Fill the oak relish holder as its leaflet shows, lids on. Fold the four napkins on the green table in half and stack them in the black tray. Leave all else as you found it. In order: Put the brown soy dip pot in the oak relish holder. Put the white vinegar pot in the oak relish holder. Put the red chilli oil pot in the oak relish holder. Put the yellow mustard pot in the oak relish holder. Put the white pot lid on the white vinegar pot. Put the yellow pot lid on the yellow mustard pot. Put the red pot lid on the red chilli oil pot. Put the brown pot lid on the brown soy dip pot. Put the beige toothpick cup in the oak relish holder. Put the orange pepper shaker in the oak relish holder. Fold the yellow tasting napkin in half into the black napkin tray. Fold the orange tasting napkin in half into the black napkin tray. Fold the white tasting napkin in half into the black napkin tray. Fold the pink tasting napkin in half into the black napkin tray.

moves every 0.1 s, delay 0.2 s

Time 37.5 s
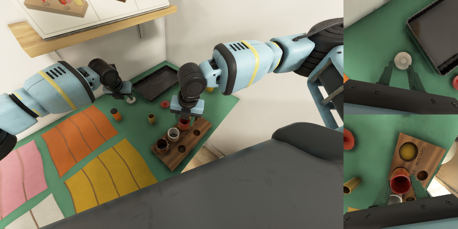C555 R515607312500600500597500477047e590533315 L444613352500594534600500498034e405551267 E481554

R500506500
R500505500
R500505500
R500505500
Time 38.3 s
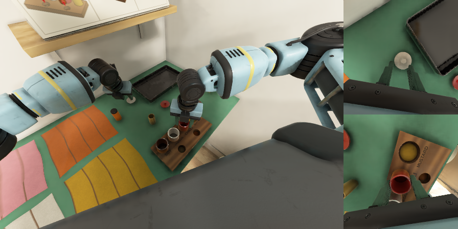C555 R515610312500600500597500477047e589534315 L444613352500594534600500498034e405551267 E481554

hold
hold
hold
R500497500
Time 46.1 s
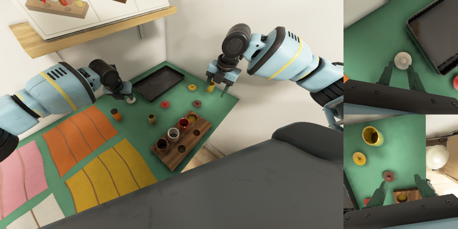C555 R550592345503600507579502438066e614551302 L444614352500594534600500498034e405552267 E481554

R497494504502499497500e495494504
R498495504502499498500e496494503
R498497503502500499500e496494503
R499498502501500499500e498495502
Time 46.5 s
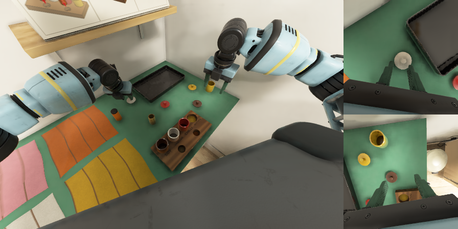C555 R549589347507599510580501440066e612548304 L444614352500594534600500498034e405551267 E481554

R499498501
R500498501501500499500
hold
R500500500500500500500
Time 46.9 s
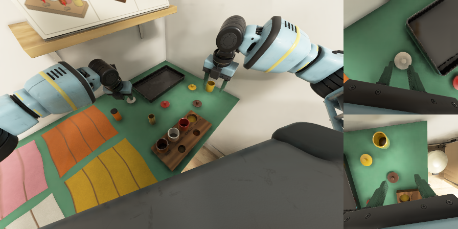C555 R549588348508599511580500440066e611546305 L444613352500594534600500498034e405551267 E481554

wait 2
R501503506 L501502504
R503505512501501499500 L503505507
R505509519501502499500 L504506508
R507511525502503499500 L503506507
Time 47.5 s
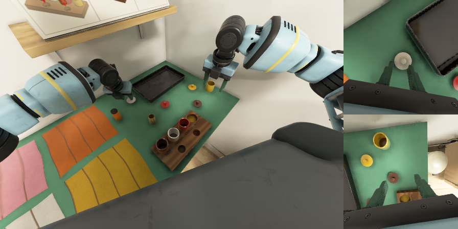C555 R549589350509599512579500439066e610546305 L444614354500594534600500498034e407552268 E481554

R508514531502503498500 L501507505
R509515535503503498500 L500509504
R509516537503504498500 L500508503
R509516535503504498500 L500504501
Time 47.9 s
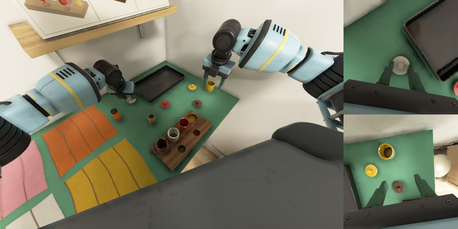C555 R553595363512598514576500435066e606549308 L445617356501594534600500498034e410554269 E481554

R508521529503503498500e487503506 L500502500
R508526522
R507526514
R504524506
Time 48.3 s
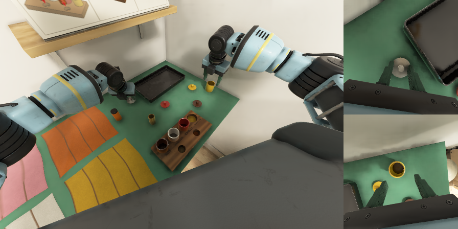C555 R556603375515598516573500432066e600551310 L445619356500594534600500498034e411555269 E481554

R502516503
R501510502
hold
hold
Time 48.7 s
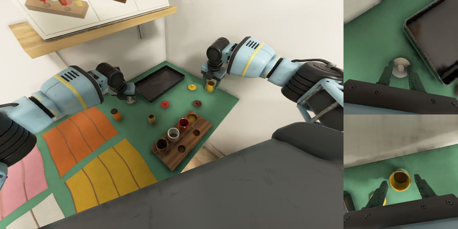C555 R558612378515598516573500432066e599554310 L445619356500594534600500498034e411555269 E481554

R500500500
R500500500500501500493 L500500500500500500493
hold
R500500500500500500493 L500500500500500500493
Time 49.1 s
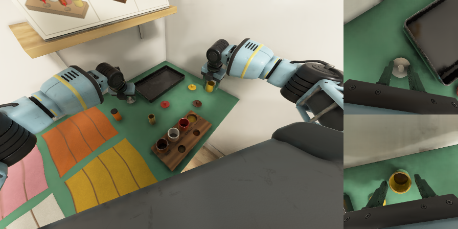C555 R558613378515598516573500432059e599555310 L445619356500594534600500498027e411555269 E481554

R500500500500500500493
R500500500500500500493 L500500500500500500493
R500500500500500500493
R500500500500500500493 L500500500500500500494
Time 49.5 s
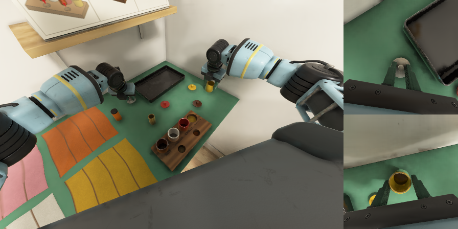C555 R558613378515597516573500432048e599555310 L445619356500594534600500498015e411555269 E481554

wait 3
L500500500500500500496
hold
hold
R500495499
R499489498
R497481498
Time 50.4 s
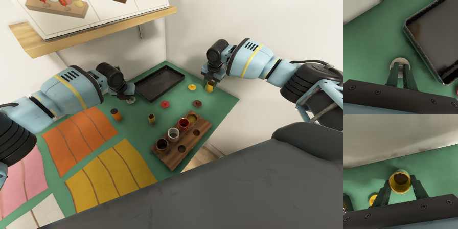C555 R558612378515597516573500432047e599554310 L445619356500594534600500498013e411555269 E481554

R496476495
R491476486500497500500
R486481477500494500500
R482490469500492500500
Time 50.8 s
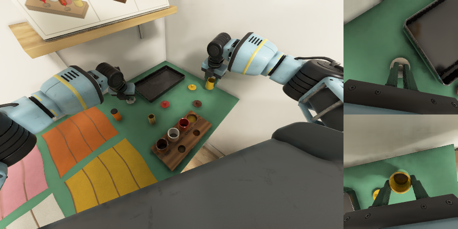C555 R555603375515597517574500433047e601551310 L445619356500594534600500498013e411555269 E481554

R479497463499491500500e510497495
R478500460499490500500
R478499460500489500500
R478500459499489500500
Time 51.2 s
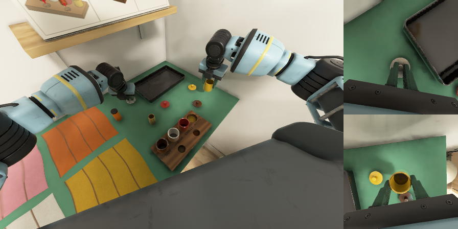C555 R547600360512597519583500444047e605550308 L445619356500594534600500498013e411555269 E481554

R477500459499489500500
R477500460499490500500
R478500460499490500500e495500503
R478500461500490500500
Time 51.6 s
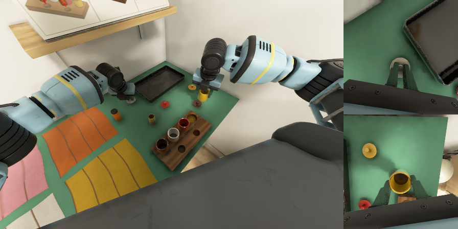C555 R537600342509597521591500458047e605552308 L445619356500594534600500498013e411555269 E481554

R479500463500490500500
R484502471499492500500
R489505480499495500500
R494507489500497500500
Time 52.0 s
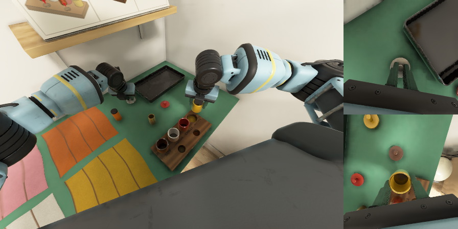C555 R528600326507597522596500472047e601552310 L445619356500594534600500498013e411555269 E481554

R497507496
hold
hold
hold
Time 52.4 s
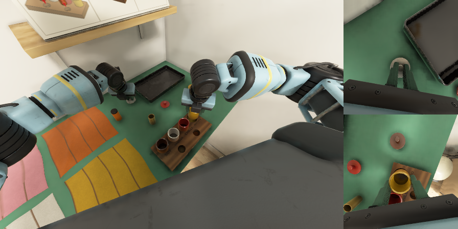C555 R526603323506597522597500474047e600554310 L445619356500594534600500498013e411555269 E481554

R500504501
R500507502
R499508501
R499507500
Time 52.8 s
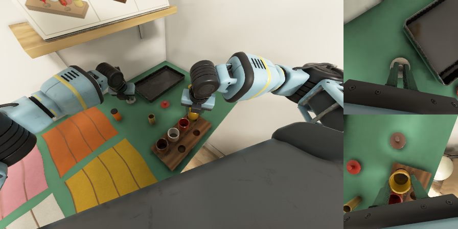C555 R526604324506597522597500474047e600555310 L445619356500594534600500498013e411555269 E481554

R500506500
R500506500
R500506500
R500506500
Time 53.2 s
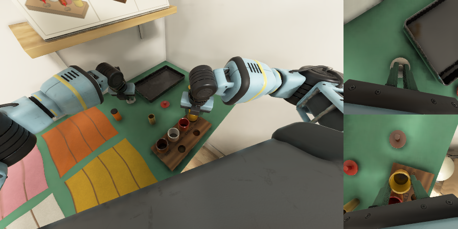C555 R526607324506597522597500474047e600556310 L445619356500594534600500498013e411555269 E481554

R500506500
R500506500
R500505500
R500505500
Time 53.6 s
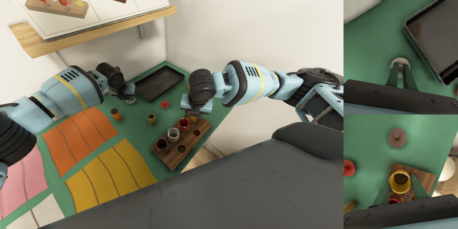C555 R526610324506597522597500474047e600558309 L445619356500594534600500498013e411555269 E481554

hold
R500503500
hold
hold
R500502500499500500517
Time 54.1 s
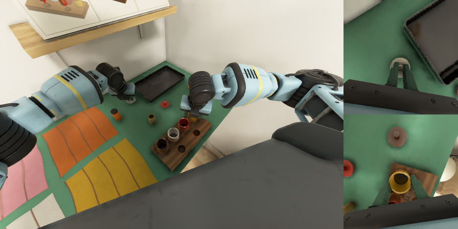C555 R526611324506597522597500474047e600558309 L445619356500594534600500498013e411555269 E481554

hold
hold
hold
hold
